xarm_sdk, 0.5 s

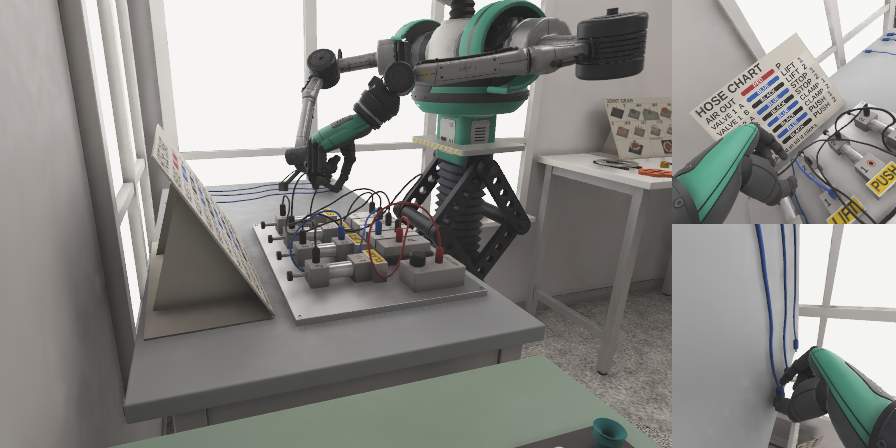R 277 -261 11, -77 -5 -64, 4 -100 2, 7, tips 13 33 125, 14 66 127, 7 44 74, -10 40 66, -22 39 59. L 466 330 175, 5 -15 -99, -98 18 -8, 15, tips 15 -26 124, 15 -68 125, 6 -44 74, -10 -40 66, -21 -39 59. Base. Camera 693 1118 365, -28 -91 -31, -96 29 0
right.set_servo_cartesian([276.5, -261.1, 11.3, 177.8, 50.0, 0.5])
right.set_gripper_position(59)
right.move_thumb(13.1, 33.4, 124.9)
right.move_index(14.4, 66.4, 126.9)
right.move_middle(6.6, 43.7, 73.9)
right.move_ring(-9.9, 40.0, 66.0)
right.move_little(-21.6, 38.8, 59.3)
left.set_servo_cartesian([466.2, 329.9, 175.1, -175.6, -7.9, -101.0])
left.set_gripper_position(129)
left.move_thumb(14.8, -26.1, 124.2)
left.move_index(14.9, -67.8, 124.9)
left.move_middle(6.4, -43.6, 73.8)
left.move_ring(-9.8, -40.0, 65.8)
left.move_little(-21.3, -39.4, 59.3)
base.move(0.0, 0.0, 0.0)

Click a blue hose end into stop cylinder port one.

right.set_servo_cartesian([275.4, -260.2, 4.7, 179.4, 49.7, 1.2])
right.set_gripper_position(0)
right.move_thumb(15.6, 43.5, 123.0)
right.move_index(17.0, 49.5, 124.2)
right.move_middle(6.6, 43.9, 73.9)
right.move_ring(-9.9, 40.4, 65.4)
right.move_little(-21.2, 38.9, 58.5)
left.set_servo_cartesian([467.1, 329.1, 175.3, -175.7, -7.9, -101.0])
left.set_gripper_position(127)
left.move_thumb(14.8, -26.2, 124.2)
left.move_index(14.8, -67.2, 124.8)
left.move_middle(6.3, -43.8, 74.1)
left.move_ring(-9.8, -40.1, 65.9)
left.move_little(-21.1, -39.4, 59.3)
base.move(-0.1, 0.2, 0.0)
